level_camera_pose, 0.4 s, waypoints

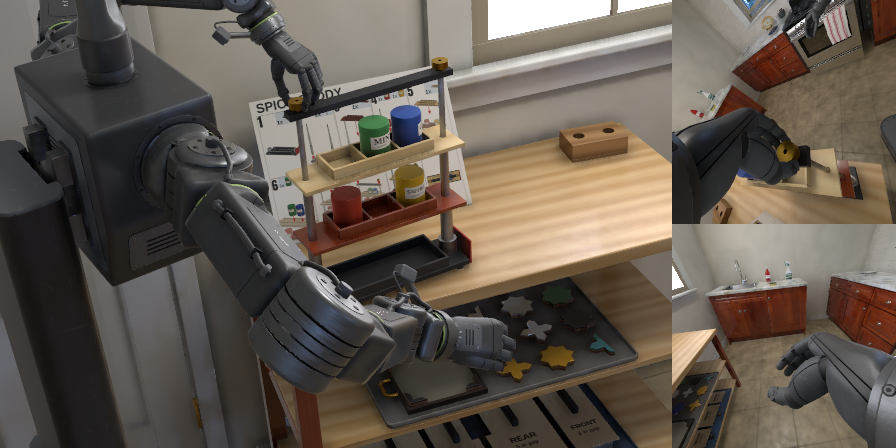R 112 932 1193, 10 71 70, 99 0 -14, 24, tips 13 21 104, 18 58 106, 3 58 105, -11 58 103, -23 60 91. L -140 813 1723, -1 100 1, -84 -2 54, 23, tips 13 -24 104, 17 -60 105, 3 -58 105, -11 -54 102, -23 -56 92. Base. Camera 1234, -5 52 85, 100 9 0
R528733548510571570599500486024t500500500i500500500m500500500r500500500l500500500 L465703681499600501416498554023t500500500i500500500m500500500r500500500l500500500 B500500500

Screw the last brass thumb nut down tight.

L465703681500600500473500596008t501480493i500515496m501507498l500499500
